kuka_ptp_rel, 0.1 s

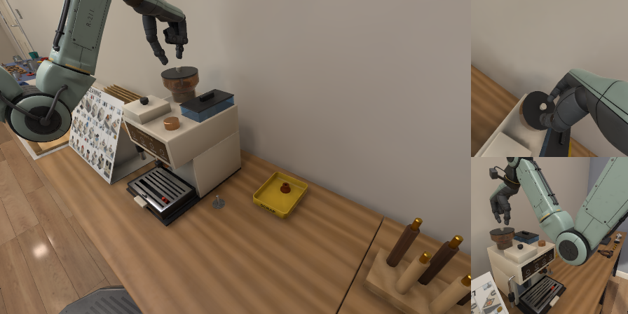R joints 14 22 123 4 -105 -3, 618 -103 1141, 5 0 -100, 99 -15 4, 19, tips 19 30 148, 20 84 150, 8 53 79, -13 50 73. Torso joints 757. Camera 82 -630 1309, 68 42 -60, 49 -87 -6

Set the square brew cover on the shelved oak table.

PTP_REL {A1 0.17, A2 -2.04, A3 3.24, A4 0.30, A5 -1.39, A6 -0.12}
GRIP(28.7)
SET_middle({middle_x 0.0, middle_y 0.0, middle_z 1.1})
SET_ring({ring_x 0.0, ring_y 0.0, ring_z 1.3})
